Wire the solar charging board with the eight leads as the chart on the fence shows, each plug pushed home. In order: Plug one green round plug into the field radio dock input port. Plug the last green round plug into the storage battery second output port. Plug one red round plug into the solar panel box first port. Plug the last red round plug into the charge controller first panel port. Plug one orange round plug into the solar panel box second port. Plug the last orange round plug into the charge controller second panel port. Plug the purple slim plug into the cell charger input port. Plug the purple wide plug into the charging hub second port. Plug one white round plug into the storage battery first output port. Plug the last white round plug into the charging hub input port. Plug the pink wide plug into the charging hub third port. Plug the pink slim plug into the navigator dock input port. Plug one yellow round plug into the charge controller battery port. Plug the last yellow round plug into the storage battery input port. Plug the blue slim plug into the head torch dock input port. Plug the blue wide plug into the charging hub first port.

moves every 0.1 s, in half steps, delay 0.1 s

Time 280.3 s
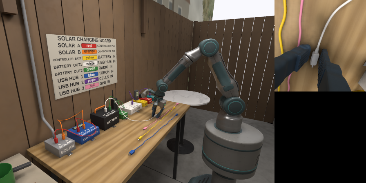C515 R530626530482597517421475556022e611498506

hold
R502504501502500501479
hold
hold
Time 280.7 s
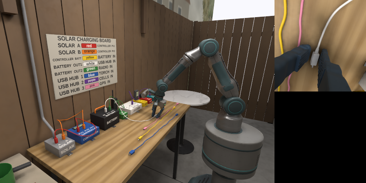C515 R530626530482597517421475556021e610498506

hold
hold
hold
hold
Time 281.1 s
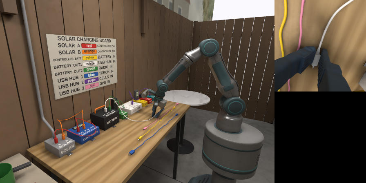C515 R531626530481597518421475555011e610498506

hold
R499486502500500500500
R499468502
R502444501
R504432499499502502500
R498436499497508512500
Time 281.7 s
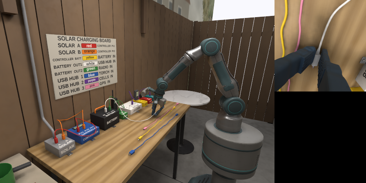C515 R530621530482597518421475555011e614496505

R491450502491514522500
R484464506487520530500
R479472506487522530500
R476482505487522530500
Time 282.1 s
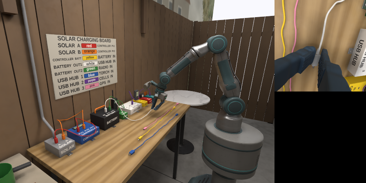C515 R528610530470594515430468564011e622492505

R471484506487522530500
R470486510486524527500
R468486509486524527500
R468488509488524528500
